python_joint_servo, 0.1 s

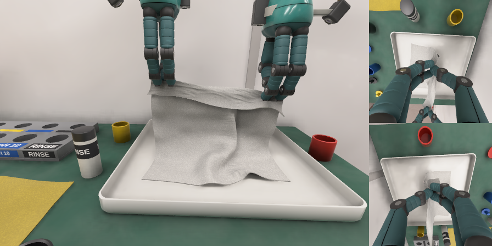R joints 111 62 -80 102 -79 86 66, 494 -149 948, 0 0 -100, -100 4 0, 0, tips 0 -4 141, 12 7 145, -12 6 145. L joints 120 44 -83 91 -75 86 69, 499 34 971, 0 0 -100, 100 -4 0, 0, tips 0 8 142, 12 -1 145, -12 -1 144. Torso joints 427. Base. Head 0 20. Camera 195 0 1001, 94 0 -34, 0 -100 0
right.servo_j([1.943, 1.081, -1.399, 1.783, -1.383, 1.503, 1.160])
right.gripper.move(0.000)
right.move_thumb(0.000, -0.004, 0.141)
right.move_index(0.012, 0.007, 0.145)
right.move_middle(-0.012, 0.006, 0.145)
left.servo_j([2.093, 0.776, -1.452, 1.583, -1.318, 1.505, 1.199])
left.gripper.move(0.000)
left.move_thumb(0.000, 0.008, 0.142)
left.move_index(0.012, -0.001, 0.145)
left.move_middle(-0.012, -0.001, 0.144)
torso.move(0.427)
base.move(0.000, 0.000, 0.000)
head.move(-0.001, 0.350)

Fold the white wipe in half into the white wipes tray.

right.servo_j([1.929, 1.048, -1.406, 1.701, -1.400, 1.500, 1.109])
right.move_thumb(0.000, 0.016, 0.128)
right.move_index(0.012, -0.013, 0.134)
right.move_middle(-0.012, -0.014, 0.134)
left.servo_j([2.078, 0.749, -1.460, 1.501, -1.334, 1.505, 1.143])
left.move_thumb(0.000, -0.015, 0.128)
left.move_index(0.012, 0.019, 0.133)
left.move_middle(-0.012, 0.016, 0.134)
